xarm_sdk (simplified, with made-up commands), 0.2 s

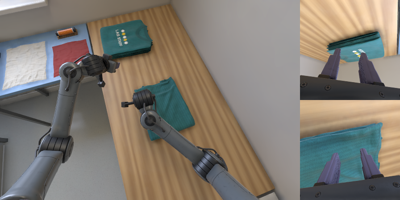R 467 37 114, 28 1 -96, 88 39 26, 44. L 653 211 198, 62 -10 -78, 30 95 11, 40. Base. Head 2 69. Camera 216 2 806, 36 1 -93, 3 -100 0
right.set_servo_cartesian([466.8, 36.9, 114.2, 164.6, 5.6, 112.1])
right.set_gripper_position(396)
left.set_servo_cartesian([653.1, 210.8, 197.7, 171.6, 38.2, 157.4])
left.set_gripper_position(362)
base.move(0.0, 0.0, 0.0)
head.move(1.9, 68.8)

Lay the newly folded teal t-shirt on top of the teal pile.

right.set_servo_cartesian([461.3, 43.9, 115.2, 163.3, 4.5, 104.0])
left.set_servo_cartesian([655.0, 216.1, 200.7, 168.5, 37.5, 150.5])
base.move(-0.1, -0.1, 0.0)
